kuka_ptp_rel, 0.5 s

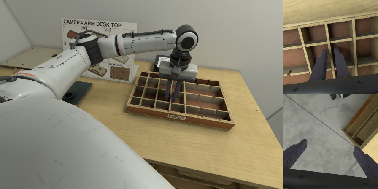R joints 124 82 -105 123 -76 103 -106, 335 -368 161, 0 0 -100, 53 85 0, 128. L joints 80 40 -76 93 83 -98 81, 496 204 51, -1 0 -100, -49 87 0, 20. Torso joints 349. Base. Head 41 46. Camera 131 53 459, 52 46 -72, 66 -75 0

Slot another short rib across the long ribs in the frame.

R: PTP_REL {A1 0.04, A2 -0.06, A3 0.04, A4 0.07, A5 0.06, A6 0.04, A7 0.13}
L: PTP_REL {A1 1.68, A2 10.88, A3 4.63, A4 11.15, A5 5.23, A6 -5.24, A7 8.39}
